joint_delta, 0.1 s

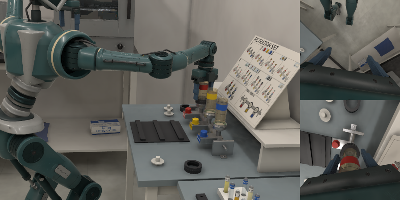R joints 85 55 -79 61 -96 95 -72, 544 -462 889, 0 0 -100, 98 -22 0, 66. L joints 144 49 -103 116 -46 101 -113, 308 184 1120, 0 0 -100, 0 100 0, 110. Torso joints 308. Base. Camera -724 -1324 1391, 69 64 -33, 69 -72 5

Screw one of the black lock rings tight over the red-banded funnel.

R501501498502501499226500 B500500500
